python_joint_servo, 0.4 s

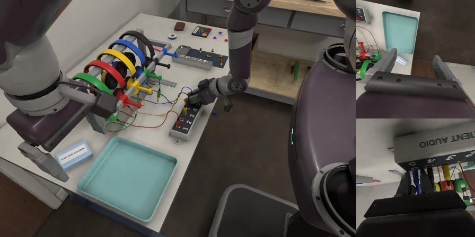R joints 2 50 60 81 -4 -61 -1, 475 -194 66, 77 2 -64, -3 100 -1, 26. L joints 12 33 1 92 0 54 -12, 498 278 354, 0 0 -100, 0 100 0, 94. Torso joints 742. Base. Camera 254 390 673, 28 -59 -76, -91 -41 -1
right.servo_j([0.042, 0.867, 1.046, 1.419, -0.061, -1.066, -0.025])
right.gripper.move(0.026)
left.servo_j([0.202, 0.582, 0.019, 1.599, 0.001, 0.941, -0.202])
left.gripper.move(0.094)
torso.move(0.742)
base.move(0.000, 0.000, 0.000)

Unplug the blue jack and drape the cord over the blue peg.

right.servo_j([0.040, 0.867, 1.046, 1.420, -0.059, -1.064, -0.024])
right.gripper.move(0.000)
left.servo_j([0.202, 0.582, 0.019, 1.599, 0.001, 0.942, -0.202])
base.move(0.000, 0.000, 0.001)
